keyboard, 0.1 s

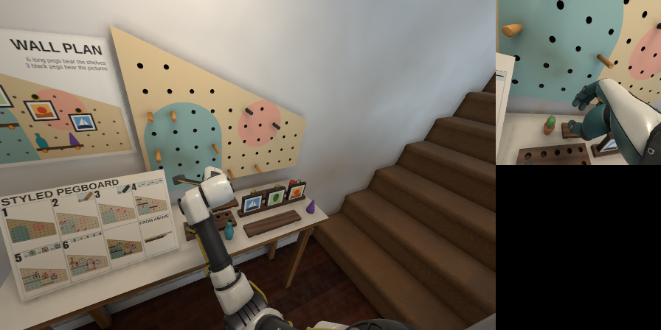R -126 433 532, -32 87 37, 3 -38 92, 26, tips 15 27 124, 24 68 125, 6 68 125, -10 40 66, -22 39 59. Base. Head -40 26. Camera 647, 4 52 85, 100 -8 0

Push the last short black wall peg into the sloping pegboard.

> a10 f16 s11 k3 q3 l4 x1
